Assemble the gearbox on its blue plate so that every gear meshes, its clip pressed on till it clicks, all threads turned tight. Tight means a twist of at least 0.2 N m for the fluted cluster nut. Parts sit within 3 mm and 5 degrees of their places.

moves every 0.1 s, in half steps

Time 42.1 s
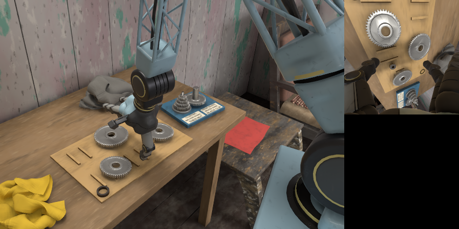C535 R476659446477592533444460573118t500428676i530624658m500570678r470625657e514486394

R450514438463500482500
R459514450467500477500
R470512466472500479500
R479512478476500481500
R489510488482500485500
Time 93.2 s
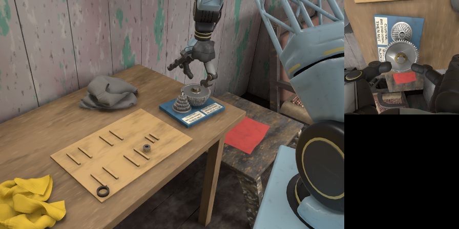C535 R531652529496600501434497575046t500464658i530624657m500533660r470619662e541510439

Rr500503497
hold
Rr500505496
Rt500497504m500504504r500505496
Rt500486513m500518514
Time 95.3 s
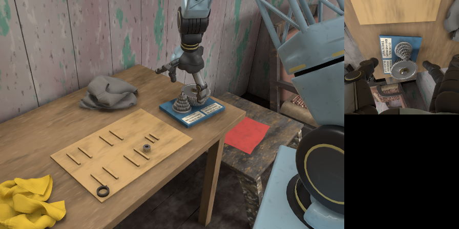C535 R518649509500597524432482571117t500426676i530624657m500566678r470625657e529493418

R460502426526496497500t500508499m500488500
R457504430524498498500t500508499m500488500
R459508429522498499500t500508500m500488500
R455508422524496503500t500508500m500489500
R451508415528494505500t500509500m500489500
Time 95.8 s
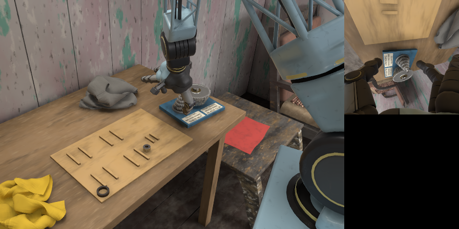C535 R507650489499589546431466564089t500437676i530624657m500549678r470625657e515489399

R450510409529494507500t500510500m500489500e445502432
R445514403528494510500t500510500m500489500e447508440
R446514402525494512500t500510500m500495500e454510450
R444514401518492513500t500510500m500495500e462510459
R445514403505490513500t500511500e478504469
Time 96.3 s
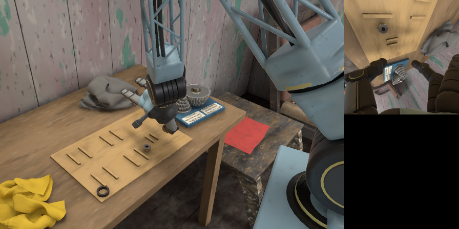C535 R493652464488575565432446550063t500450676i530624657m500537678r470625657e502490384

R444514405493490513500t500511500e496494477
R445514407480490509500t500502500m500496500
R446514409468492504500t500511498i500498502m500481495r500496504
R444514410463492500500t500502500i500500499m500501500r500501500
R442516411461492496500t500505500m500505501
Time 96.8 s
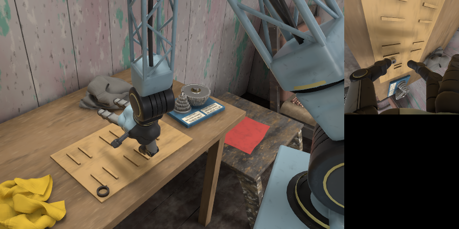C535 R478656439478585549431451554039t500462675i530623659m500524676r470623658e504486379

R441518409459492493500i500502498r500501499
R440520412459494488500i500503497
R443522417462494484500i500503497r500501499
R448524426464496481500i500505496
R463522445469496481500i500503497
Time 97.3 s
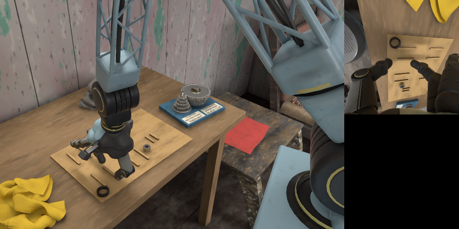C535 R463663416488598518424479562047t500463676i530620661m500534678r470623659e500488372

R474516464473496483500
R485512481479498486500i500505496
R490510490485500490500i500503497
R493510492491500491500
R495512496i500505496
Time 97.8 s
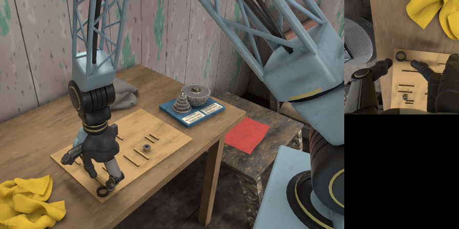C535 R459667409499600501422499562047t500464676i530620661m500534678r470623659e494493372

R497508499497500499500i500503497
hold
Ri500505496
Ri500503497
R500500500t500501500i500505495m500499500
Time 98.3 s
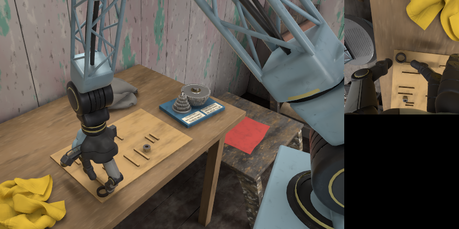C535 R459668409500600500422500562047t500464676i530621660m500534678r470623659e493494373

R500512500t500504500m500495500
R503526501t500505500
R503528501499498498500m500495500
R501520502t500504500m500495500
R500510500t500504500m500495500
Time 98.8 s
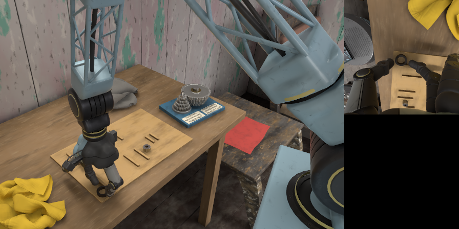C535 R459672409501600500421501562037t500468676i530619662m500528678r470623659e490497375

Rt500504500m500495500
R500500500t500504500m500495500
Rt500504500m500495500
Rt500504500m500495500
Rt500504500m500495500
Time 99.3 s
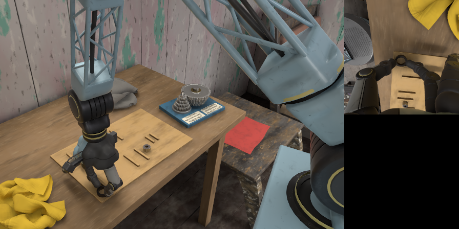C535 R459673409501600500421501562024t500474676i530619662m500521678r470623659e490498376

Rt500504500m500495500
Rt500504501m500495500
Rt500504501m500494500
Rt500505500m500494500
Rt500506500m500494500
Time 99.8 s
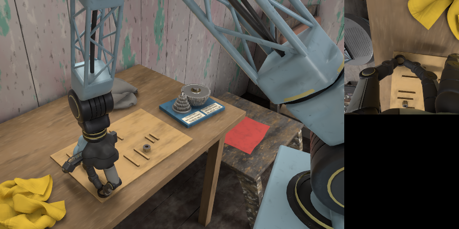C535 R459673409500600500421501562012t500479676i530619662m500514679r470623659e490498376

Rt500501499m500494499
Rt500501499m500493499
Rt500505498i500505496m500493497r500501499
Rt500510497i500502499m500488495r500498502
Rt500513495i500497502m500484492r500494505
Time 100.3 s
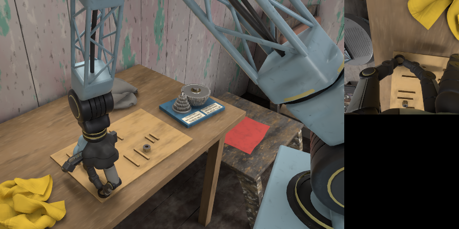C535 R459673409500600500421500562011t500479677i530621661m500513679r470621660e490498376

Ri500492506r500491507
Ri500492506r500491507
Ri500492506r500494505
R500498500i500492505r500497502
R500492500i500492505
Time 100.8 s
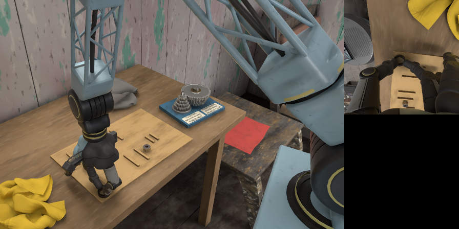C535 R459673409500600500421501562011t500479676i530608670m500513679r470609670e490498376

R501484502i500492505r500498501
R504476507i500492504r500497502
R513474520
R522472536i500496502r500497502
R533470557500502500500i500495502r500499501
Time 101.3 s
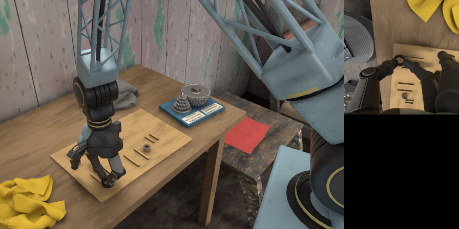C535 R462666414500600500421500562011t500479676i530599674m500513679r470605672e495494376

R542470573
R548470583500504500500
R551474589500504500500r500502499
R552476590500504500500e533492544
R553476592500504500500e531494540
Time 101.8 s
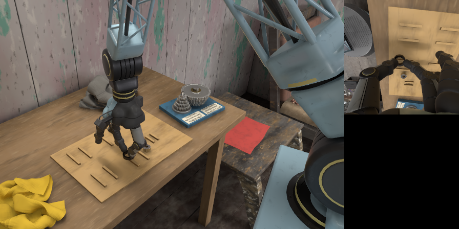C535 R475659437500600500423500564011t500479676i530595676m500513679r470607671e505490387

R554476591500504500500
R554478591500504500500
R553480592502504499500
R553482592502504499500
R554482591500504500500
